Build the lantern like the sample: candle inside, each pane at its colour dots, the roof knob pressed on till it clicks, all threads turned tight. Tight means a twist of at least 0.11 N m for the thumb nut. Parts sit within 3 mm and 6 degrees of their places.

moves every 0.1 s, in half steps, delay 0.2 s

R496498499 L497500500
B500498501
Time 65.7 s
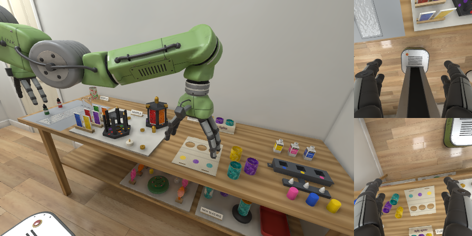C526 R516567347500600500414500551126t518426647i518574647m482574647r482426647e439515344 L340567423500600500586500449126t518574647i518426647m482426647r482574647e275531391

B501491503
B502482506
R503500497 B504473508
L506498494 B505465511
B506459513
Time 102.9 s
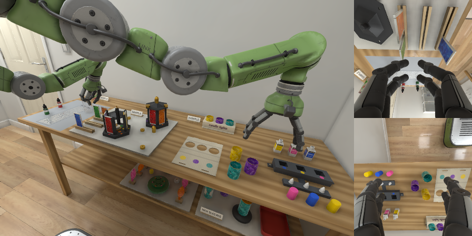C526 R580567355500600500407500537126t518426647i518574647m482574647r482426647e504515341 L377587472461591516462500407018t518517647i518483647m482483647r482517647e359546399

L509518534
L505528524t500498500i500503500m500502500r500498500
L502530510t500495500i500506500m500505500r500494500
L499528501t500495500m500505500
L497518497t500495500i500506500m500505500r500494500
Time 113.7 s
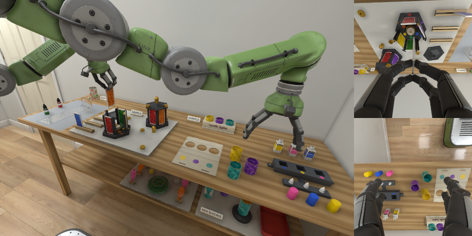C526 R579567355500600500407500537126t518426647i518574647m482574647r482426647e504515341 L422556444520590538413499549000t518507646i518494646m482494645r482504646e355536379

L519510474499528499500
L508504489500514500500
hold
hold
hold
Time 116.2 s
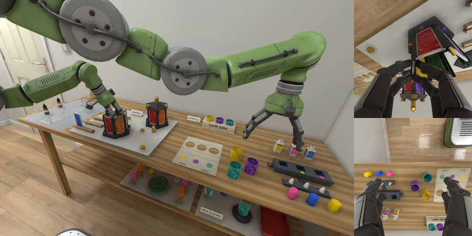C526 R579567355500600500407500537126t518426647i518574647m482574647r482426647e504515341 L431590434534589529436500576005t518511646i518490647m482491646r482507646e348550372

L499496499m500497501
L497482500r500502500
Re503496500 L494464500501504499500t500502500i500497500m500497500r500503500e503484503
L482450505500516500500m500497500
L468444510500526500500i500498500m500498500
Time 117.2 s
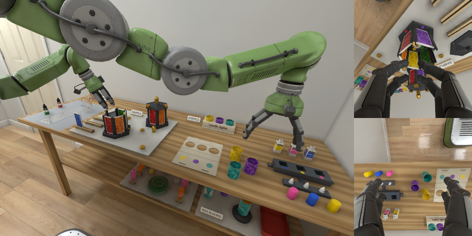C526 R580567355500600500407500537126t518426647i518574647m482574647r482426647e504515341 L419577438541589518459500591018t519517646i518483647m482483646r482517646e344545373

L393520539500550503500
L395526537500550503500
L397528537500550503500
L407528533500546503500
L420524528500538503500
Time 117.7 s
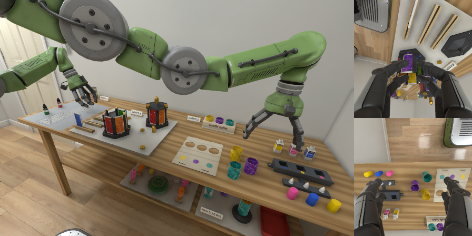C526 R579567355500600500407500537126t518426647i518574647m482574647r482426647e504515341 L388581449543590496510500600018t519517646i518483647m482483646r482517646e340541378

L441518521501528501500
L463512512501520501500
L482506505
L492502500
L496500499501500501500
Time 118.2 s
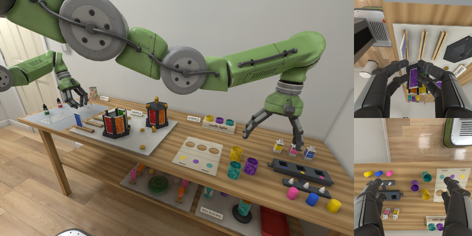C526 R579567356500600500407500537126t518426647i518574647m482574647r482426647e504515341 L372587455540590484537500593018t519517646i518483647m482483646r482517646e338537389

hold
L497500497
L490504482e498498484
Re500496500 L482508466e495498468
L484518465
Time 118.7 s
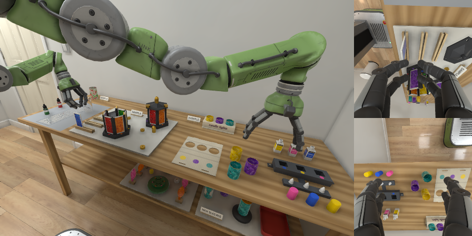C526 R579567355500600500407500537126t518426647i518574647m482574647r482426647e504515341 L371587455539591484538500593018t519517646i518483647m482483646r482517646e338537389

L488528475t500498500i500503500m500502500r500498500
L494530489t500495500i500505500m500505500r500496500
L497530497i500505500r500496500
L497520500t500495500i500506500m500505500r500496500
Lt500495500i500506500m500505500r500496500
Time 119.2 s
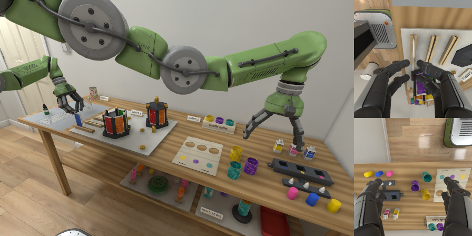C526 R579567355500600500407500537126t518426647i518574647m482574647r482426647e504514341 L369593449539591484537500593011t519513646i518486647m482486647r482514646e337539382

Lt500495500i500506500m500505500r500496500
Lt500495500i500506500m500505500r500496500
Lt500501500i500501499m500505500r500495500
Lr500495500
Lt500494498i500509497m500505498r500495498
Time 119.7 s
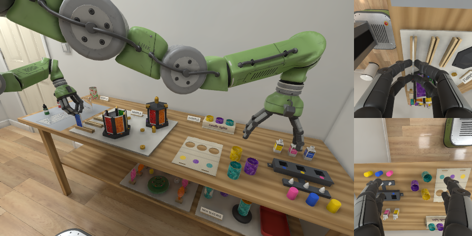C526 R579567355500600500407500537126t518426647i518574647m482574647r482426647e504514341 L369595449539591484537500593001t519508647i518491648m482493647r482509646e337539382

Lt500484493i500520491m500517490r500484491
Lt500477488i500530483m500527482r500474483
Lt500476486i500533479m500530480r500471481
Lt500477487m500529481r500472482
Li500533479
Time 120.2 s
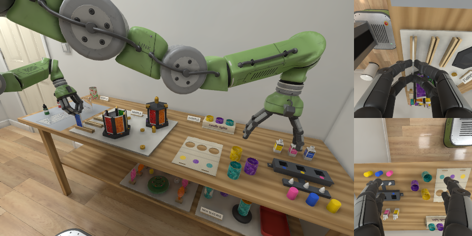C526 R579567356500600500407500537126t518426647i518574647m482574647r482426647e504514341 L369595449539591484537500593000t519507647i518493647m482496646r482506646e337539382

Lt500478487
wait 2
L497480500
L500460500500498500500
L511452500500488500500
L530450501500474500500
L554446505500460500500
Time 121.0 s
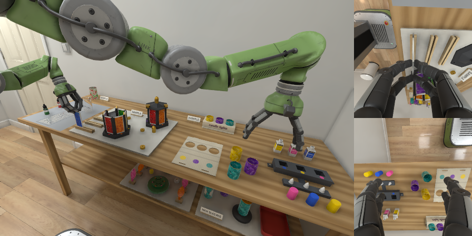C526 R579567356500600500407500537126t518426647i518574647m482574647r482426647e504514341 L369592449539591484537500593000t519507646i518493647m482496646r482506645e337538382

L574444507500448500500
L586444508500440500500
L594442510500436497500
L596442510500436497500
L595444508500436497500
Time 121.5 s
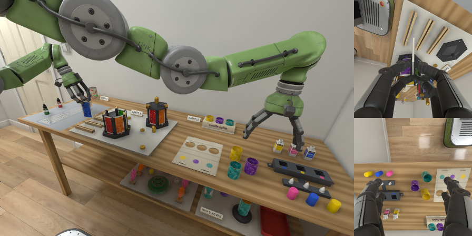C526 R579567355500600500407500537126t518426647i518574647m482574647r482426647e504514341 L383578451541591499503500600000t519507646i518493647m482496645r482506645e340540378

L585450507500442497500
L571458507500452497500
L550470506499466499500
L530480504499478499500
L514490500
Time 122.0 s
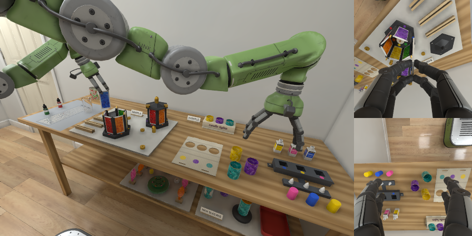C526 R580567355500600500407500537126t518426647i518574647m482574647r482426647e504514341 L409564454536591522449500586000t519507646i518493647m482496645r482506645e348539382

L501496499501498499500
hold
hold
L497512497500502500500
L499524499500504500500
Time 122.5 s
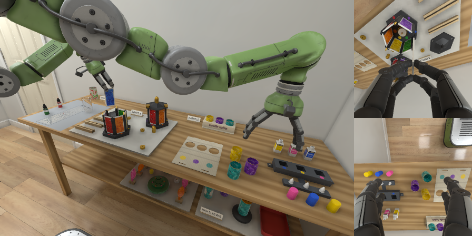C526 R580567356500600500407500537126t518426647i518574647m482574647r482426647e504515341 L415560455533591527437500578000t519507646i518493647m482496645r482506645e351538384

L499528499
L499526499e496506493
L497536497e494510492
L496546499e493514490
L496560499
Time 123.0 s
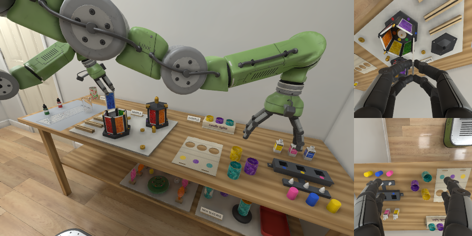C526 R580567355500600500407500537126t518426647i518574647m482574647r482426647e504514341 L415565455533591526439500579000t519507646i518493647m482496645r482506645e350540383

L496570499
L497570500
L496562501
L496542499
L496526499t500483491i500526486m500522487r500478488
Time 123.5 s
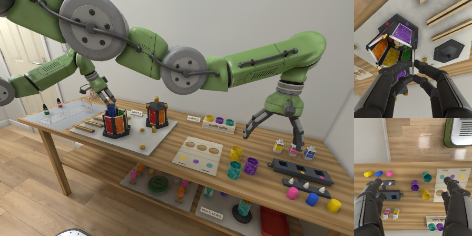C526 R580567355500600500407500537126t518426647i518574647m482574647r482426647e504515341 L415581455533591526439500579000t519507646i518493647m482496645r482506645e348546380

L497514500t500494497i500510496m500508496r500492496
L497506500t500501500i500499500m500499500r500501500
Lt500501500m500499500r500501500
Lt500502500i500499500m500499500r500501500
Lt500502500i500499500m500498500r500502500
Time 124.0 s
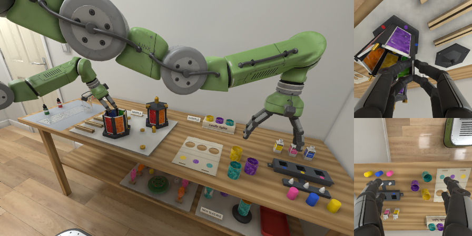C526 R580567355500600500407500537126t518426647i518574647m482574647r482426647e504515341 L415590455533591526439500579000t519508647i518491648m482494646r482507646e347548378

Lt500505500i500494499m500494500r500505500
Lt500505500i500493499m500492500r500505500
Li500495499r500505500
Lt500502500i500499500
L499492499r500502501
L499476499
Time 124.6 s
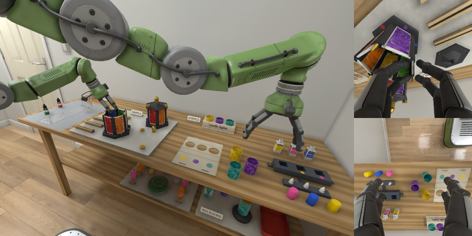C526 R580567356500600500407500537126t518426647i518574647m482574647r482426647e504515341 L415590455533591526439500579014t519514647i518484647m482487646r482513646e347548378

L504464496499494501500t500505500i500496500m500495501r500505501
L518460490494484506500t500510500i500490500m500490501r500510500
L536462482490476510500t500511500i500489500m500489501r500511500
L552468475489472512500m500492500
L555476472489472512500
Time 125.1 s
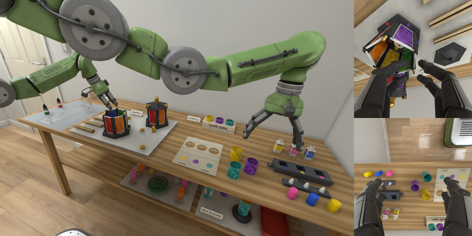C526 R579567355500600500407500537126t518426647i518574647m482574647r482426647e504515341 L417584454530592526434500575023t519520647i518481647m482481647r482519647e349546380

L541484478490478507500
L522490485493488504500
L507496493
hold
hold
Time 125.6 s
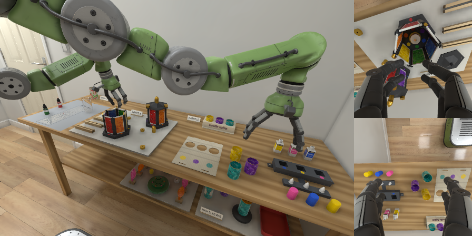C526 R580567356500600500407500537126t518426647i518574647m482574647r482426647e504515341 L428579448517596523420500560038t519527647i518473647m482473647r482527647e361540385

hold
B502498500
B509490500
B520478500
L506502503500498500500 B528470499
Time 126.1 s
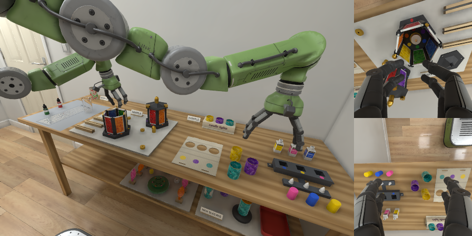C526 R580567355500600500407500537126t518426647i518574647m482574647r482426647e504515341 L429578448517596522420500560038t519527647i518473647m482473647r482527647e362540386

B529468499
B525473499
B515484500
hold
hold
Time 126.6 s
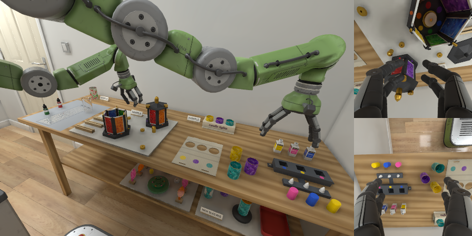C526 R600569363499600500407499537126t518426647i518574647m482574647r482426647e523514348 L449579456516596522419500559038t519527647i518473647m482473647r482527647e380540393

hold
hold
hold
hold
hold
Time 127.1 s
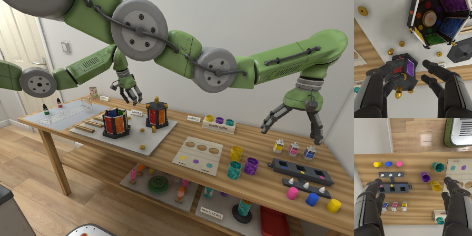C526 R597565362501600500407501537126t518426647i518574647m482574647r482426647e523515348 L446578455518596523419501559038t519527647i518473647m482473647r482527647e381540393

hold
hold
hold
R491494497 L510494490496492501500
L534496485492482506500
